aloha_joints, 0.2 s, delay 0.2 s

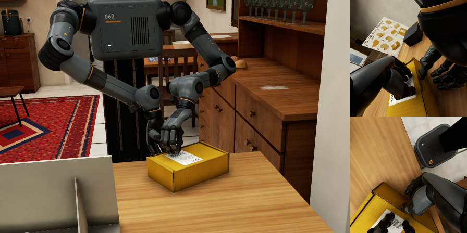R joints 68 26 -112 107 28 -59 -78, 451 60 50, 81 32 -50, -46 -18 -87, 24, tips 17 27 124, 25 67 125, 6 67 124, -14 68 121. L joints 11 41 -44 115 29 -51 -4, 496 86 86, 16 5 -99, -57 82 -5, 25, tips 17 -25 124, 25 -67 124, 6 -67 124, -14 -67 121. Torso joints 763. Base. Camera 1692 -204 589, -93 23 -30, 25 97 -3
[0.196, 0.712, -0.771, 2.005, 0.514, -0.890, -0.067, 0.26, 0.017, -0.025, 0.124, 0.025, -0.067, 0.124, 0.006, -0.067, 0.124, -0.014, -0.067, 0.121, 1.193, 0.455, -1.952, 1.860, 0.492, -1.029, -1.369, 0.25, 0.017, 0.027, 0.124, 0.025, 0.067, 0.125, 0.006, 0.067, 0.124, -0.014, 0.068, 0.121, 0.763, 0.000, 0.000, 0.000]

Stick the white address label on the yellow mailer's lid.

[0.206, 0.876, -0.677, 2.126, 0.737, -0.931, -0.143, 0.53, 0.017, -0.013, 0.124, 0.026, -0.080, 0.124, 0.006, -0.080, 0.124, -0.015, -0.079, 0.121, 1.262, 0.624, -1.941, 2.060, 0.512, -1.058, -1.385, 0.57, 0.017, 0.010, 0.124, 0.026, 0.080, 0.125, 0.006, 0.080, 0.124, -0.016, 0.080, 0.121, 0.763, 0.000, 0.000, 0.000]
